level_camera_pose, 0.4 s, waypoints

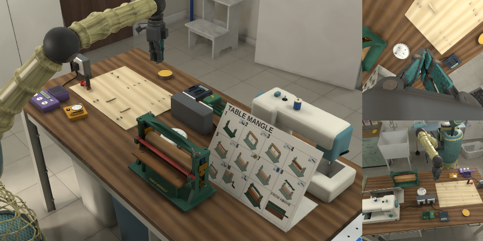R -110 884 1752, 0 100 0, 36 0 93, 4. Base. Camera 1204, -1 57 82, 100 1 0
R472721688500600500536500593004 B500500500

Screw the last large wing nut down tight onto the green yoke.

R473721688500600500536500593000 B455502444
